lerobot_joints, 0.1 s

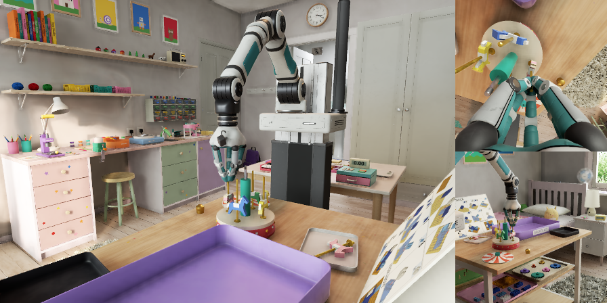R joints -6 46 88 0 47 124, 641 65 157, 0 0 -100, -47 -88 0, 0, tips 0 -8 148, 8 -3 150, 5 7 150, -5 6 151, -7 -2 150. Torso joints 702. Base. Camera 1311 545 362, -80 -58 -16, -58 81 -1
{"j1.pos": -6.1, "j2.pos": 45.7, "j3.pos": 87.9, "j4.pos": 0.3, "j5.pos": 47.3, "j6.pos": 123.7, "grip.pos": 0, "thumb_x.pos": 0.0, "thumb_y.pos": -7.8, "thumb_z.pos": 147.5, "index_x.pos": 7.6, "index_y.pos": -2.9, "index_z.pos": 149.7, "middle_x.pos": 5.1, "middle_y.pos": 6.9, "middle_z.pos": 149.9, "ring_x.pos": -4.9, "ring_y.pos": 6.3, "ring_z.pos": 150.6, "little_x.pos": -7.2, "little_y.pos": -2.4, "little_z.pos": 150.3, "t1.pos": 701.5, "forward.pos": 0.0, "left.pos": 0.0, "turn_left.pos": 0.0}

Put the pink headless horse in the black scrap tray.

{"j1.pos": -6.0, "j2.pos": 45.1, "j3.pos": 88.1, "j4.pos": 0.3, "j5.pos": 47.6, "j6.pos": 123.6, "grip.pos": 32, "thumb_x.pos": 0.0, "thumb_y.pos": 23.8, "thumb_z.pos": 118.5, "index_x.pos": -35.3, "index_y.pos": 11.6, "index_z.pos": 98.2, "middle_x.pos": -20.8, "middle_y.pos": -28.5, "middle_z.pos": 98.8, "ring_x.pos": 24.6, "ring_y.pos": -33.1, "ring_z.pos": 98.6, "little_x.pos": 38.8, "little_y.pos": 12.6, "little_z.pos": 98.8, "t1.pos": 701.6, "forward.pos": 0.0, "left.pos": 0.0, "turn_left.pos": 0.0}
